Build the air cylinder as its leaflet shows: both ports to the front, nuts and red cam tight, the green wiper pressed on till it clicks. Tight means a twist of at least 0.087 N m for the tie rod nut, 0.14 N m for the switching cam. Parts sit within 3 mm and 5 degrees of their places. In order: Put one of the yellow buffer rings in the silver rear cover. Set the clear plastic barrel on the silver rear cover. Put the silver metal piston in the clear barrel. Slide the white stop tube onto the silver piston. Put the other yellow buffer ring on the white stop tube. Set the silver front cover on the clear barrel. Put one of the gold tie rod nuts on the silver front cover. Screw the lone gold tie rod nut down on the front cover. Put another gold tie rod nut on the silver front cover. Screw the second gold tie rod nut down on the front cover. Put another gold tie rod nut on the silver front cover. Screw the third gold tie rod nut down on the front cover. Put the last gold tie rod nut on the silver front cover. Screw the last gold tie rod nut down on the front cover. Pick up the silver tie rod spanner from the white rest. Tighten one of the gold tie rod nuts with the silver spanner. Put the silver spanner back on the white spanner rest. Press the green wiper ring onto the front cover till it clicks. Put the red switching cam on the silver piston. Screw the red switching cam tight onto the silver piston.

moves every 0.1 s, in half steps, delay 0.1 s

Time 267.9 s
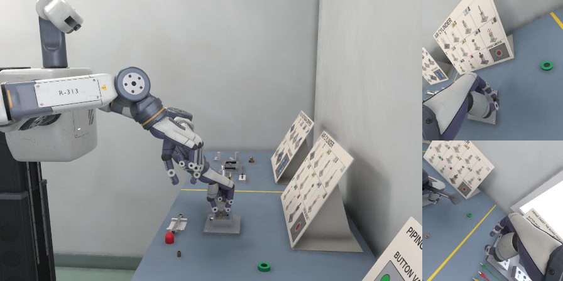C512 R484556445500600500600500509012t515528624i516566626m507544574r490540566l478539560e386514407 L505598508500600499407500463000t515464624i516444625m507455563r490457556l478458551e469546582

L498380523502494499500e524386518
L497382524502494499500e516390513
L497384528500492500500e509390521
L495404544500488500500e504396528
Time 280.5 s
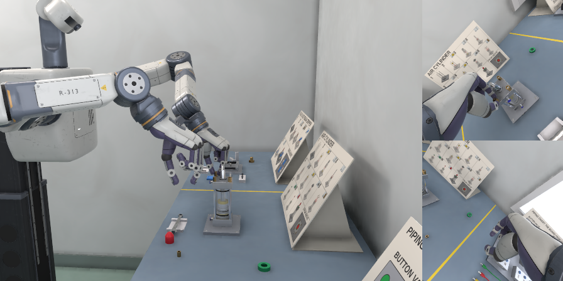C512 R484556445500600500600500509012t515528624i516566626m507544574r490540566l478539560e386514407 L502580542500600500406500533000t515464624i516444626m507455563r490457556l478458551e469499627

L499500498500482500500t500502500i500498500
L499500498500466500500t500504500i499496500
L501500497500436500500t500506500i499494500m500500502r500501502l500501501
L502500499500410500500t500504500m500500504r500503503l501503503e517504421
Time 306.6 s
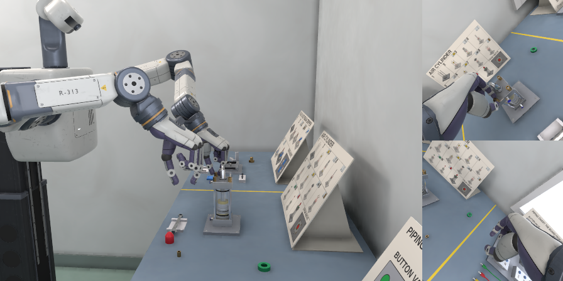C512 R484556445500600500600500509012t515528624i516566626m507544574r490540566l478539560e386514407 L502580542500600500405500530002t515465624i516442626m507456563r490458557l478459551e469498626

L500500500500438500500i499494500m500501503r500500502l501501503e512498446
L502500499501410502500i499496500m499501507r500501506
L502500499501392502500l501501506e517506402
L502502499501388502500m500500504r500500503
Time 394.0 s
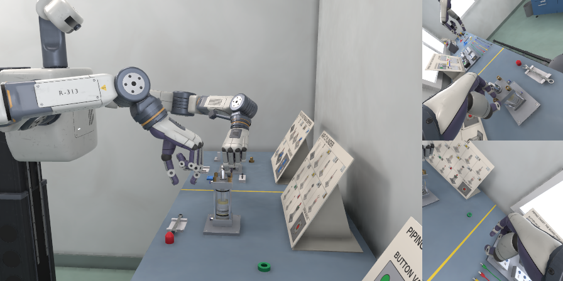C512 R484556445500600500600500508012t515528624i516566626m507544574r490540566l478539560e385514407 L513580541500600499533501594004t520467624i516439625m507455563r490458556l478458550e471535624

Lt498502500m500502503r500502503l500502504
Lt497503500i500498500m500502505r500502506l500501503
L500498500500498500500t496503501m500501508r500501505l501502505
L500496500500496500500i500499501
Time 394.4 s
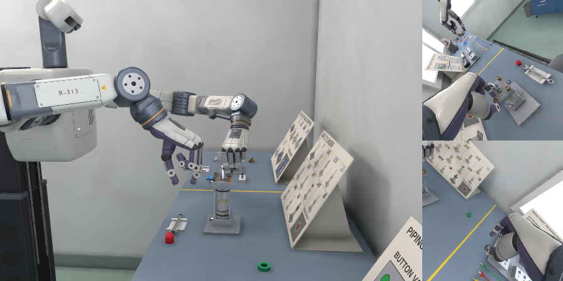C512 R484556445500600500600500509012t515528624i516566626m507544574r490540566l478539560e385514407 L513580541500600499533501594007t518469624i515437625m507457567r490460560l478459554e471535624

L500490500500490500500t498501500m499499504r500500502l500500502
L500482500500484500500m499500502r500500502l500500502
L500472500500476500500t499503500i499498500m500500502r500500502l501501503
L500464500500470500500m500500502r500500502
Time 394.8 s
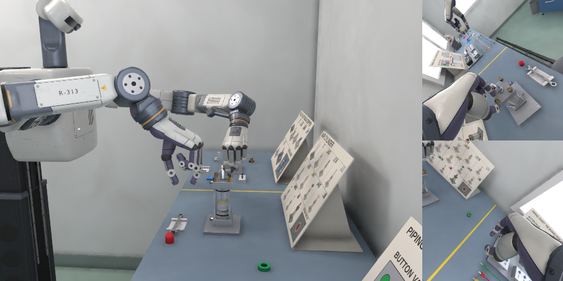C512 R484556445500600500600500509012t515528624i516566626m507544574r490540566l478539560e385514407 L513577540500600499523501597009t515471624i515436626m506457573r490460563l479461558e471534627

L500460500500468500500i500498500r500500502l500500502
L500460500500470500500r500500502
L500468500500474500500e498470518
L501476502500482500500e497480514
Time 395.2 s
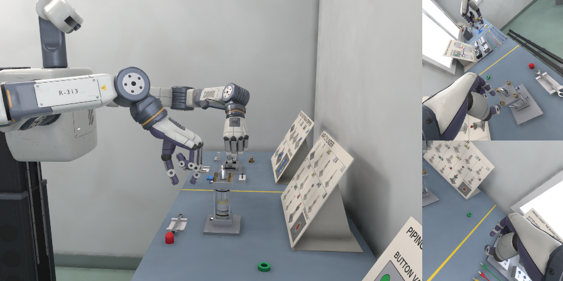C512 R484556445500600500600500509012t515528624i516566626m507544574r490540566l478539560e385514407 L513570541500600500503500600012t515473625i515434626m506457574r490460566l479461560e470529631

L500486500500488500500e498486508
L500494500
hold
hold
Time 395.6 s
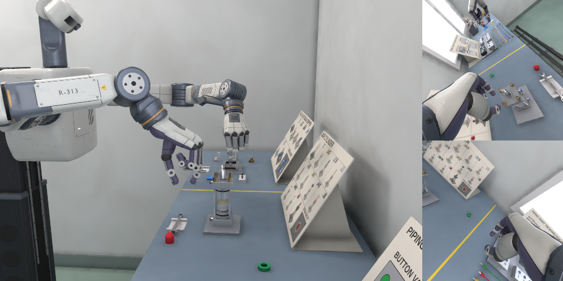C512 R484556445500600500600500509012t515528624i516566626m507544574r490540566l478539560e385514407 L513568541500600500498500600013t515473625i515434626m506457574r490460566l479461560e470528632

L500490500
L500476500
L500454500
L500442500
L500444500
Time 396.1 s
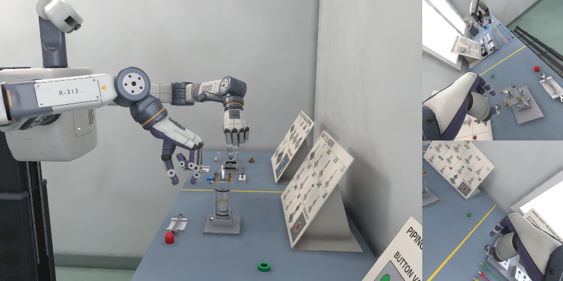C512 R484556445500600500600500509012t515528624i516566626m507544574r490540566l478539560e385514407 L513563541500600499498501600013t515473625i515434626m506457574r490460566l479461560e470525632

L500458500
L500478500
hold
hold
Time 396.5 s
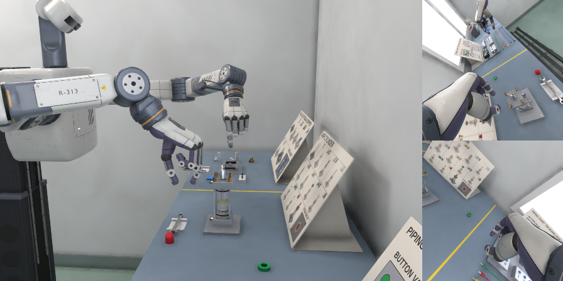C512 R484556445500600500600500509012t515528624i516566626m507544574r490540566l478539560e385514407 L513556541500600500498500600013t515473625i515434626m506457574r490460566l479461560e470522631

hold
B500495500
B500483500
B499467500
B499457500
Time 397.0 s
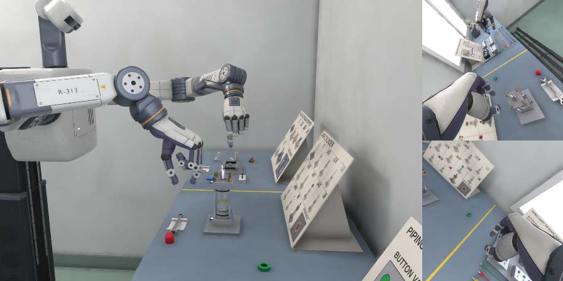C512 R484555443500600500600500509012t515528624i516566626m507544574r490540566l478539560e385514400 L513556538500600499498501600013t515473625i515434626m506457574r490460566l479461560e470522625

B499457500
B500467501
B500484501
hold
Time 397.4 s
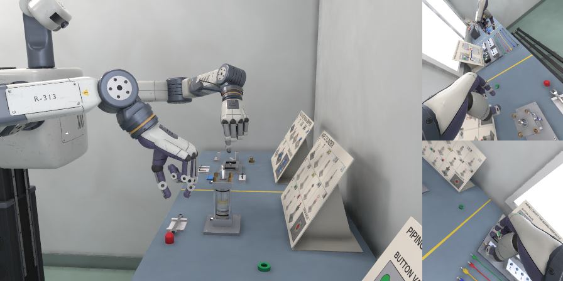C512 R482556425500600501600500508012t515528624i516566626m507544574r490540566l478539560e384514388 L511556520500600500498500600013t515473625i515434626m506457574r490460566l479461560e468522612

hold
hold
hold
hold
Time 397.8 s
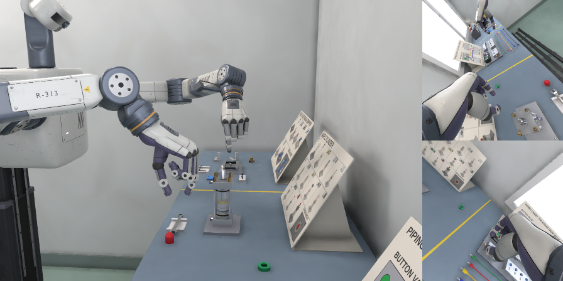C512 R482555427500600500600500509012t515528624i516566626m507544574r490540566l478539560e384514387 L511556522500600499498501600013t515473625i515434626m506457574r490460566l479461560e468522612

hold
hold
hold
hold
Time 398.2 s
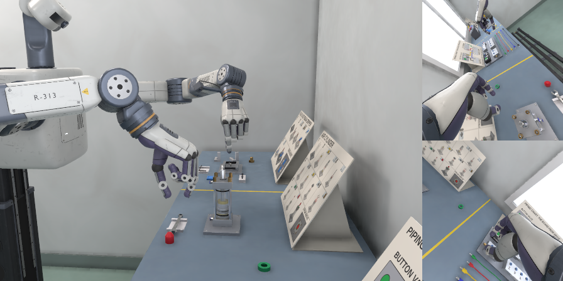C512 R482556426500600500600500509012t515528624i516566626m507544574r490540566l478539560e384514387 L511556521500600500498500600013t515473625i515434626m506457574r490460566l479461560e468522612

hold
hold
Lt500504501i500494501m500500504
Lt500516502i501482502m499496521
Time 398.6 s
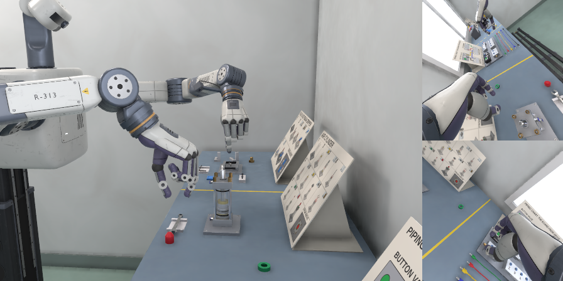C512 R482556426500600500600500509012t515528624i516566626m507544574r490540566l478539560e384514387 L511556521500600500498500600013t515473625i515434626m506457574r490460566l479461560e468522612

Lt500529501i504471501m498475542
Lt500532498i504470498m499451544
Lt500523496i506480496m501444526
Li505491497m502466506
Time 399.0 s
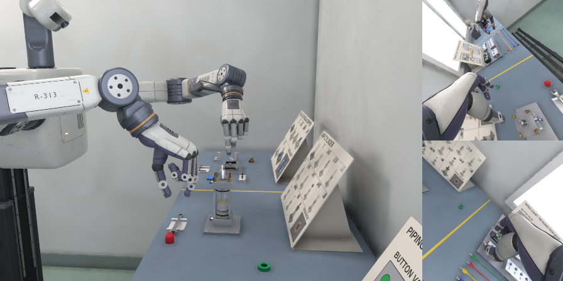C512 R482556426500600500600500509012t515528624i516566626m507544574r490540566l478539560e384514387 L511556521500600500498500600079t515505625i519400626m504421624r490460566l479461560e468522612

Lm502483500
Lm501494500
hold
hold
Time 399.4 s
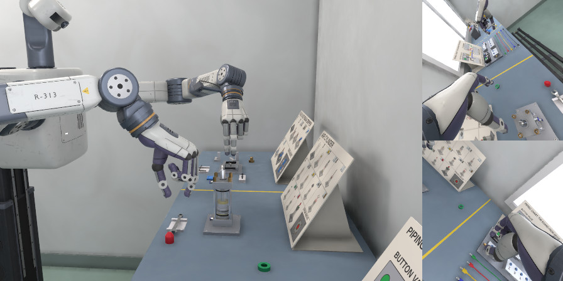C512 R482556426500600500600500509012t515528624i516566626m507544574r490540566l478539560e384514387 L511556521500600500498500600096t515512623i523399626m507394626r490460566l479461560e468522612

L496504501500496500500t500496501i500499499m500502499
L491512504500490500500t500483502i500509500m500511500
L481524508500480500500t500484501m500511499
L473534510500472500500t500488500i501507499m500512500
L464542512497464499500t500491499i501507499m500512500
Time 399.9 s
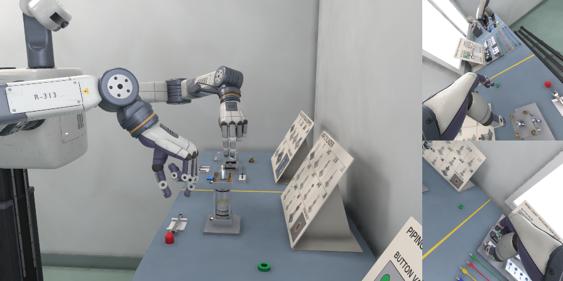C512 R482556426500600500600500509012t515528624i516566626m507544574r490540566l478539560e384514387 L509559522500600500489500599075t515496625i523408626m507405625r490460566l479461560e466523616

L460548512497460499500t500487500i500510500m500512501
L457550514497458499500t500487500i500511500m500512500
L458550513500458500500t500489500i500511500m500512500
L458550513500458500500t500491500i500511500m500513500
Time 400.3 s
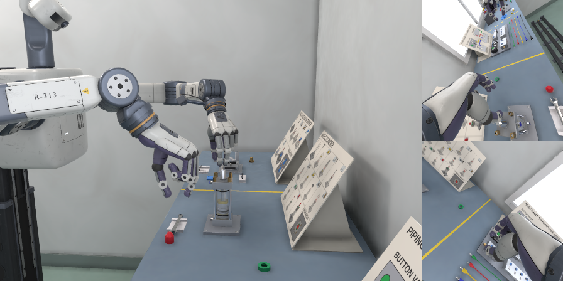C512 R482556426500600500600500509012t515528624i516566626m507544574r490540566l478539560e384514387 L502566524501600499467502595051t515484624i524418626m507419626r490460566l479461560e463525623

L458550513500458500500t500491500i500513500m500512500
L458552513500458500500t501497499i500503499m500503499e487514520
L458552513500456500500t502484496i499509498m499508497r500500498l500500498
L458550513500456500500t500498499i500503499m500503499r499500500l501500500
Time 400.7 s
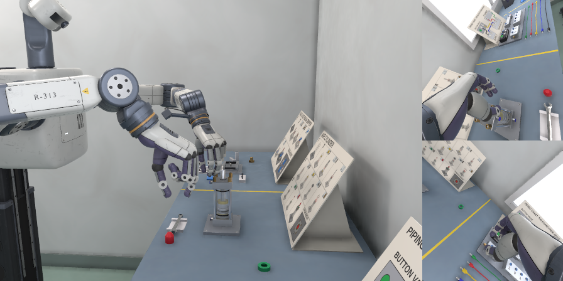C512 R482556426500600500600500509012t515528624i516566626m507544574r490540566l478539560e384514387 L493577527501600499440502580027t515473624i524431625m506432625r490460566l479461560e460528629

L458550513499456498500t501486496i499510498m500509498r500500498l501500498
L458550513499458498500t499505502i500500501m500499502r500500501l500500501
L458550513499458498500t500494499i500502500m500503500r500500499l500500499
L458550513500458500500t499508502i501496501m500496501r500500501l500500501
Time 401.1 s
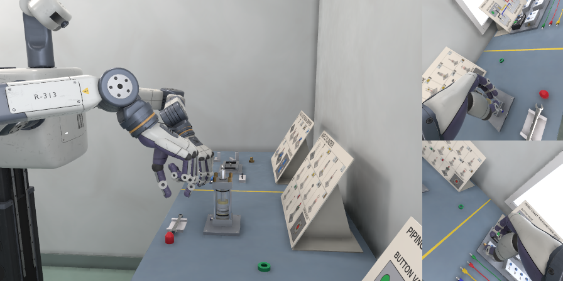C512 R482556426500600500600500509012t515528624i516566626m507544574r490540566l478539560e384514387 L485587530503600498420503560013t516466623i523437625m506438625r490460565l479461559e458536629

L460550512500458500500r500500501
L459552510500458500500m500497501e502548477
L460550512500458500500t500503501e501546473
L460552512500460500500e500548471
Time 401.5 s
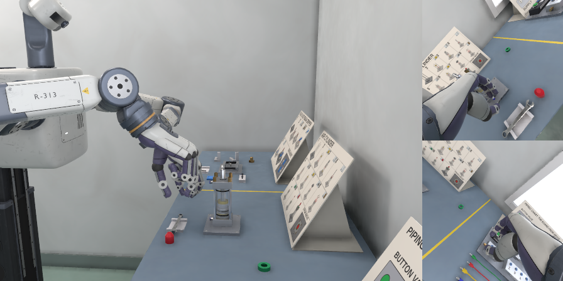C512 R482556426500600500600500509012t515528624i516566626m507544574r490540566l478539560e384514387 L479595532503600499408504539021t515471624i524435625m506435625r490460566l479461559e458543626

L463552513502462499500
L469550508502470499500
L480544506502480499500
L489536502500490500500
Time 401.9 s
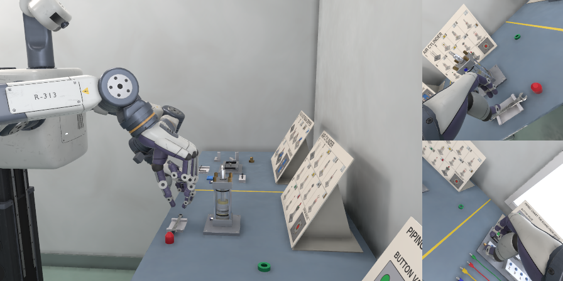C512 R482556426500600500600500509012t515528624i516566626m507544574r490540566l478539560e384514387 L471606534504600500401504513022t515472624i524435625m506435625r490460566l479461559e457554620

L497526502500496500500
L498514501
hold
hold
